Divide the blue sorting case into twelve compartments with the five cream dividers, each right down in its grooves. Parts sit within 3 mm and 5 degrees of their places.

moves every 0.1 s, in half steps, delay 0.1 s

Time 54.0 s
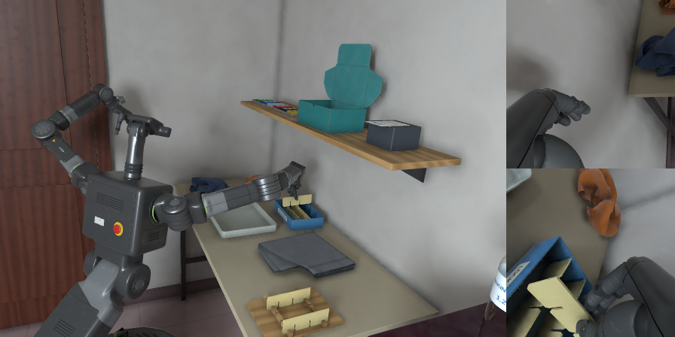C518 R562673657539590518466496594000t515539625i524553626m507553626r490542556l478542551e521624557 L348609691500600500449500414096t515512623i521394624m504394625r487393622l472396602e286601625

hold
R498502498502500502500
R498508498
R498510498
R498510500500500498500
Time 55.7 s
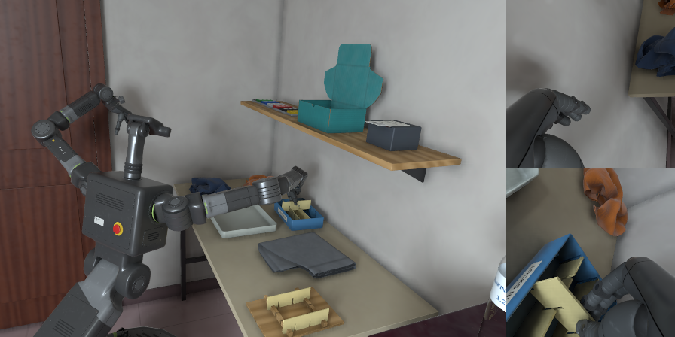C518 R562681657533593517467494594000t515539625i524553626m506552626r490542556l478542551e521628559 L348609691500600500449500414096t515512623i521394624m504394625r487393622l472396602e286601625

R500532498t501512496i499494498m500494497
R498522498t500504499i499498499m500498499
R498512498t500499500i499501500m500501500
Rt500499500i499501500m499501500
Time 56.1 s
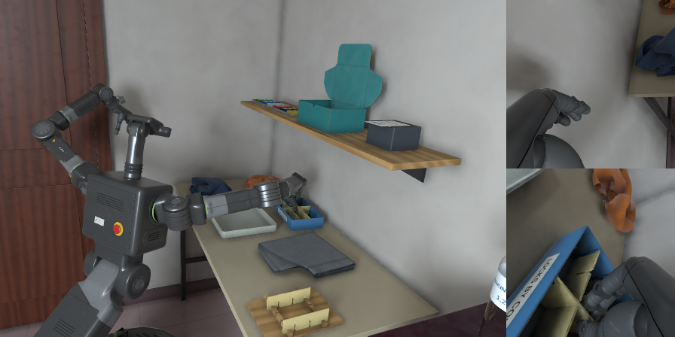C518 R562688657533593517467494594000t515539625i524553626m507553626r490542556l478542551e522632559 L348609691500600500449500414096t515512623i521394624m504394625r487393622l472396602e286601625

R500500498t500498500i500502500m500502500
Rt500498500i500503500m500503500
Rt500495500i500507500m500506500r500499501l500499501
Ri500506499m500506499r500497503
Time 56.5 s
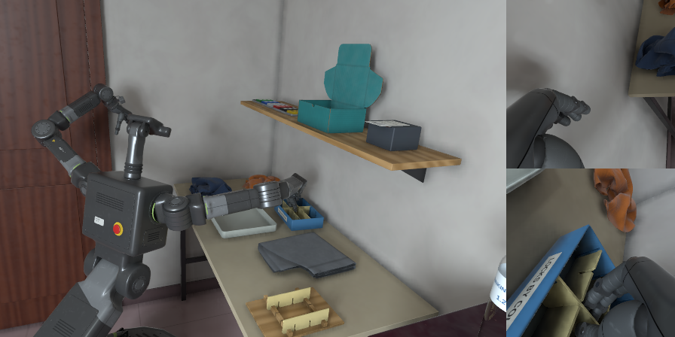C518 R562688657533593517467494594005t515536625i523556626m506556626r490542556l478542551e522632559 L348609691500600500449500414096t515512623i521394624m504394625r487393622l472396602e286601625

Rt500498499r500498506l500499504
Ri500501500l501497505
R498490498r500500503l501498506
R498464498r500500502
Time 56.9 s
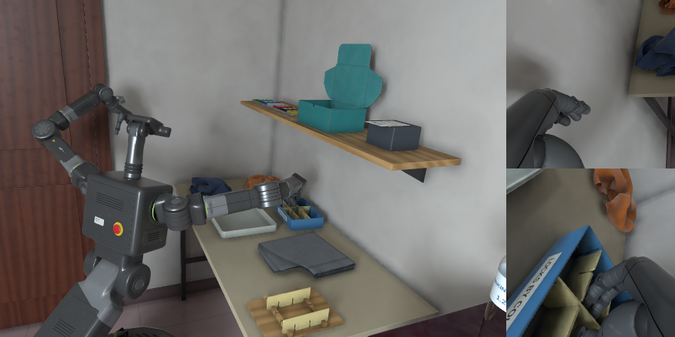C518 R562688657533593517466494594013t515533624i523561626m506561625r490540562l479539555e522632559 L348609691500600500449500414096t515512623i521394624m504394625r487393622l472396602e286601625

R498438489r500500502l500501503
R494428460500498502500r500500502l500500502
R490436425r500500502l500500501
R488460396499500504500r500500502
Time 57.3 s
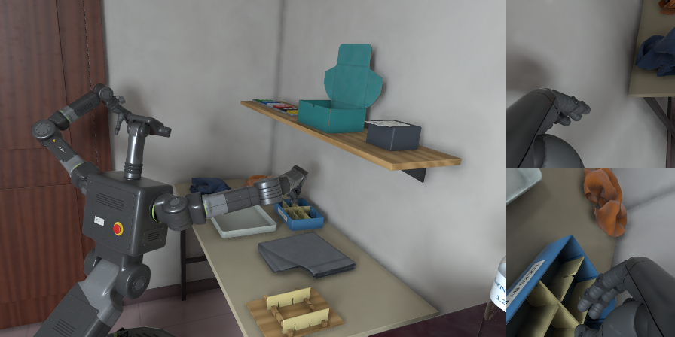C518 R561676652532593517466494594012t515533624i523561626m506561625r490540564l479539559e522627555 L348609691500600500449500414096t515512623i521394624m504394625r487393622l472396602e286601625

R484486383499500504500
R484498376499498504500
R484500376499498506500
R482500376499498506500
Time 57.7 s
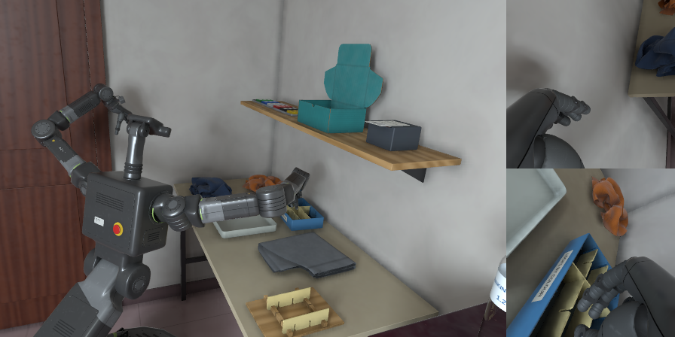C518 R558673627530594518465493594012t515533624i523561626m506561625r490540566l479539559e523626530 L348608691500600500449500414096t515512623i521394624m504394625r487393622l472396602e286601625

R482498376499498506500
R482498374497498505500
R484498375497498505500
R484500376499496506500
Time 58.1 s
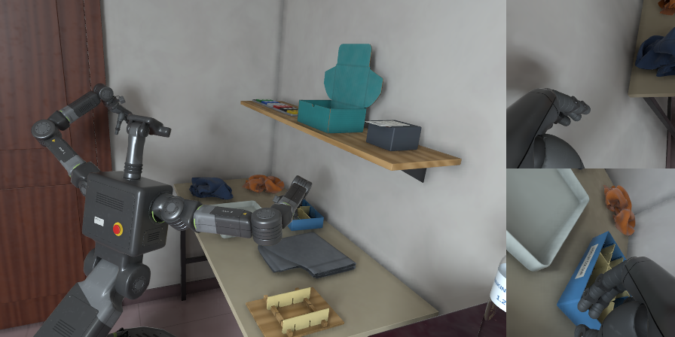C518 R554673601527595518464493593012t515533624i523561626m506561625r490540566l479539559e520637505 L348608690500600500449500414096t515512623i521394624m504394625r487393622l472396602e286601626

R484500375499496506500
R484498376497498505500e456578442
R484498376497498505500
R484500375497498505500
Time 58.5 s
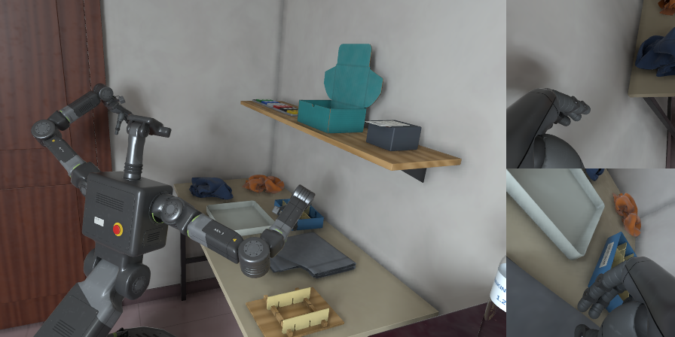C518 R550673575523596518463491592012t515533624i523561626m506561625r490540566l479539559e511656490 L348608690500600500449500414096t515512623i521394624m504394625r487393622l472396602e286601626

R484498376497498505500
R484498375496498507500
R484498375496498507500e460532474
R484498376497498505500e458516467
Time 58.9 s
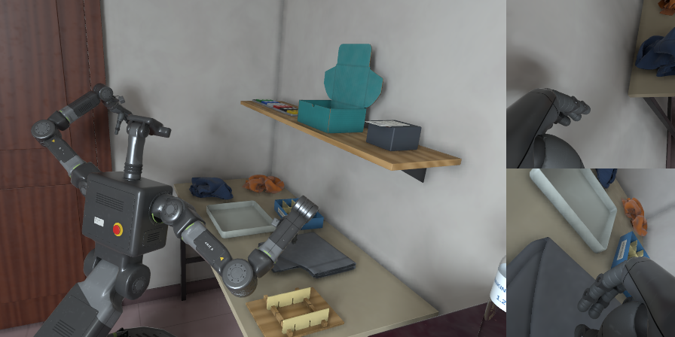C518 R547673549519597518462490592012t515533624i523561626m506561625r490540566l479539559e501670483 L348608690500600500449500414096t515512623i521394624m504394625r487393622l472396602e286601626

R484498376497498505500e452492454
R484498376497498505500e448470445
R484496375497496505500e445464446
R484496376e455468459
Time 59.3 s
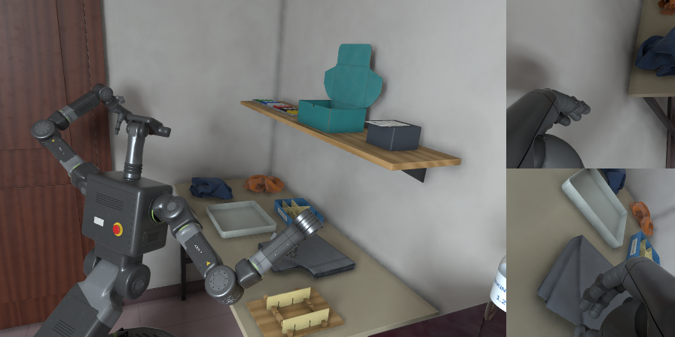C518 R543673522515597517461490592012t515533624i523561626m506561625r490540566l479539559e490670473 L348608690500600500449500414096t515512623i521394624m504394625r487393622l472396602e286601626

R486498377497498504500e465478471
R484500383e465470471
R486508395499498504500e461458468 Le500498500
R489520420e470466476
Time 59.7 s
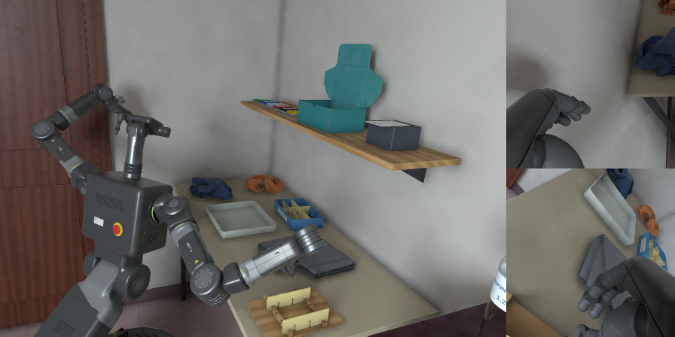C518 R539673497513598517460490591012t515533624i523561626m506561625r490540566l479539559e481665466 L348608690500600500449500414096t515512623i521394624m504394625r487393622l472396602e286601625

R493530454498500502500e482490488
R498520481e493502496
Re498496498
hold
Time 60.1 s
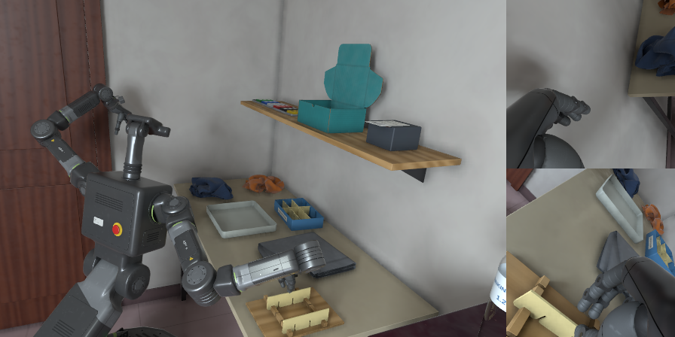C518 R538678487512598517460489591012t515533624i523561626m506561625r490540566l479539559e476661463 L348608690500600500449500414096t515512623i521394624m504394625r487393622l472396602e286601626

hold
hold
hold
R501498504
R503498507
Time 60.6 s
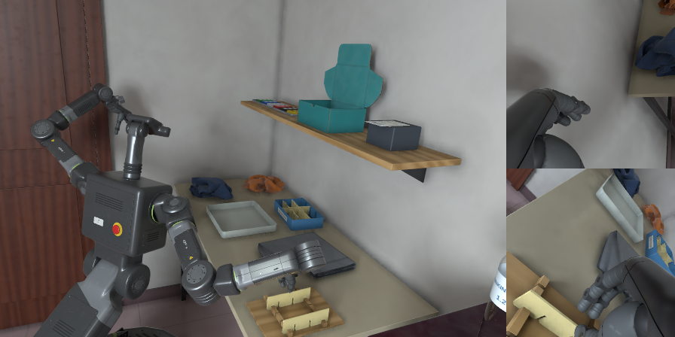C518 R538678487512598516460490591012t515533624i523561626m506561625r490540566l479539559e476660462 L348608690500600500449500414096t515512623i521394624m504394625r487393622l472396602e286601625

hold
hold
R500500502
R498514502
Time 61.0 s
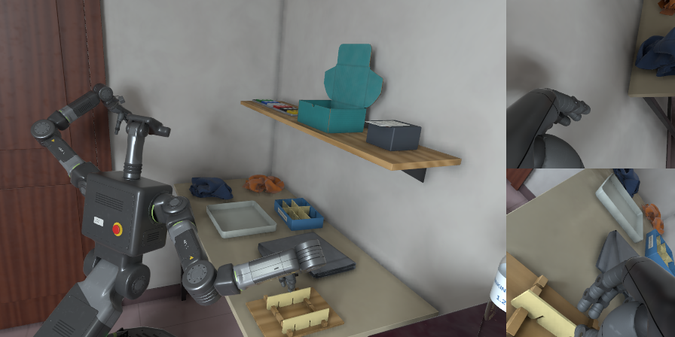C518 R538678488512598516460490591012t515533624i523561626m506561625r490540566l479539559e476660463 L348608690500600500449500414096t515512623i521394624m504394625r487393622l472396602e286601625

R495528503
R497532504
R500530502t500501500i500496499m500498500
R502518502t500504500i500493499m500495500
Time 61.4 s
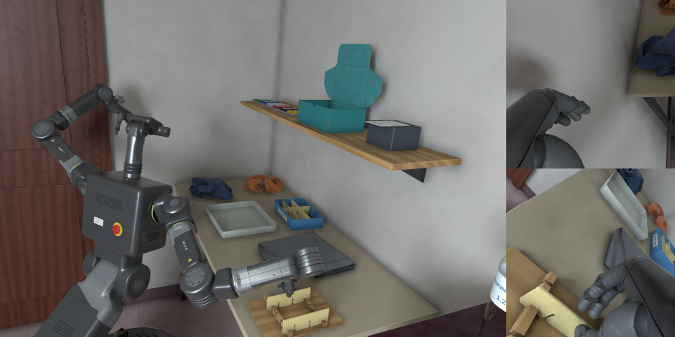C518 R538684488512598516460490591012t515533624i523561626m506561625r490540566l479539559e475663462 L348608690500600500449500414096t515512623i521394624m504394625r487393622l472396602e286601625

R500508502
Rt500504500i500496500m500495500
Rt500503500i500496500m500495500
Rt500503500i500496500m500495500
